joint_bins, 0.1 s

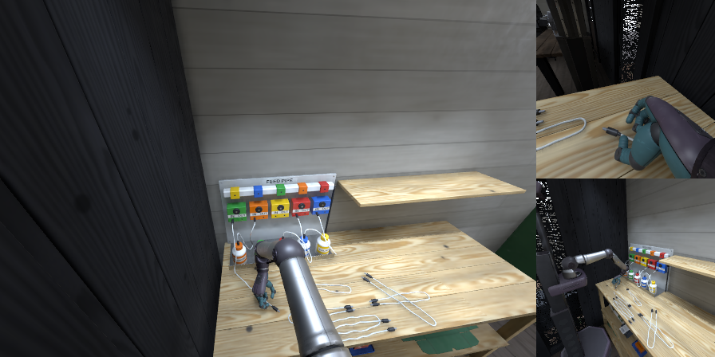R joints -4 87 10 48 0 91 -120, 487 70 31, -34 -40 -85, -76 65 0, 13, tips 17 27 106, 17 67 108, 6 43 75, -10 40 67, -21 39 60. Torso joints 835. Base. Camera 34 143 929, 87 -11 -47, -13 -99 0

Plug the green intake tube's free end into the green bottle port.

131 129 127 134 127 122 125 35 128 128 128 128 128 128 128 128 128 128 128 128 128 128 128 128 128 128 128
